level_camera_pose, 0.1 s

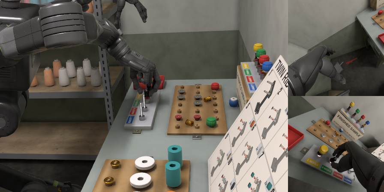R -26 447 1115, 4 100 -1, 99 -4 -15, 21, tips 15 29 124, 24 64 125, 6 65 125, -10 42 58, -22 41 52. L -79 312 1563, 0 100 0, -99 0 -12, 96, tips 15 12 123, 21 -106 124, 4 -106 125, -13 -107 122, -28 -104 102. Base. Camera 508, -3 39 92, 100 7 0
R494612529504600499599496485021t500500500i500500500m500500500r500500500l500500500 L480578641500600500401500488096t500500500i500500500m500500500r500500500l500500500 B500500500

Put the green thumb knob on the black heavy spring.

R496606526504600499599496486036t500493500i500508500m500508500r500499506l500499504
